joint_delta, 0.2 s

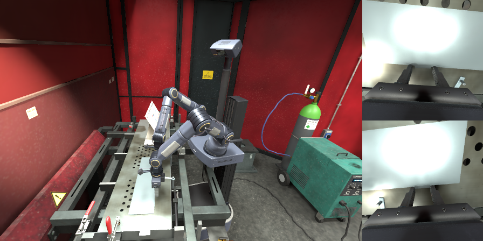R joints -29 66 2 88 -31 40 -110, 442 64 72, 0 0 -100, -23 -97 0, 40. L joints 19 49 9 93 138 -41 6, 497 290 75, 0 0 -100, -23 -97 0, 53. Torso joints 574. Base. Camera 604 986 836, -29 -87 -41, -95 30 5

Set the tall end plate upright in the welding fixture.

R514499513490509519484480 L499503498499498502503501 B500500500
